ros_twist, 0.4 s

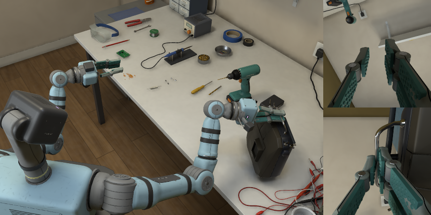R 436 -669 254, 21 -97 -13, -3 13 -99, 4. L 592 -49 258, 60 -80 -9, 78 55 30, 24. Camera -433 -416 1043, 72 13 -68, 18 -98 0

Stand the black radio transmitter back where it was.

right_twist: {linear: {x: 0.000, y: -0.001, z: -0.005}, angular: {x: 0.00, y: 0.00, z: 0.00}}
right_gripper: {position: 0.020}
left_twist: {linear: {x: 0.000, y: 0.000, z: 0.000}, angular: {x: 0.00, y: 0.00, z: 0.00}}
left_gripper: {position: 0.024}
